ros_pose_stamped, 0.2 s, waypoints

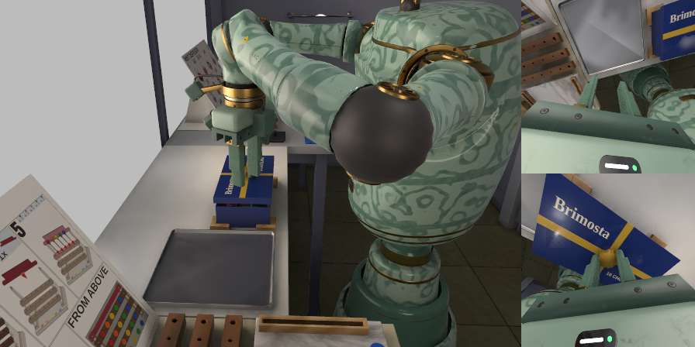R 401 -11 953, 0 0 -100, 69 -72 0, 29. L 380 258 1071, 1 -1 -100, -51 -86 0, 36. Base. Camera 332 873 1367, 4 -90 -43, -100 -3 -1
right_pose: {position: {x: 0.4007, y: -0.0106, z: 0.9531}, orientation: {x: 0.928, y: 0.373, z: 0.002, w: 0.001}}
right_gripper: {position: 0.0286}
left_pose: {position: {x: 0.3803, y: 0.2578, z: 1.0712}, orientation: {x: 0.965, y: -0.264, z: 0.005, w: 0.003}}
left_gripper: {position: 0.0361}
base: {forward: 0.0000, left: 0.0000, turn_left: 0.000}

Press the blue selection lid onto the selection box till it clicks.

right_pose: {position: {x: 0.4013, y: -0.0128, z: 0.9417}, orientation: {x: 0.928, y: 0.372, z: 0.004, w: 0.001}}
right_gripper: {position: 0.0001}
left_pose: {position: {x: 0.3808, y: 0.2574, z: 1.0709}, orientation: {x: 0.965, y: -0.264, z: 0.005, w: 0.003}}
base: {forward: -0.0001, left: 0.0000, turn_left: 0.000}
